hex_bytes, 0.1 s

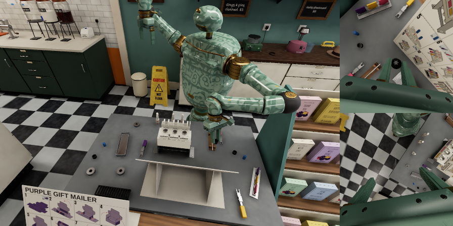R -135 308 1027, 0 100 0, 61 0 -79, 110. L 240 651 542, 13 95 -28, -89 -1 -45, 24. Base. Camera 858, 0 66 76, 100 -1 0

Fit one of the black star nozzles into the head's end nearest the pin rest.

80080080080080080000070B88A7B87DB7F3870D22800800800
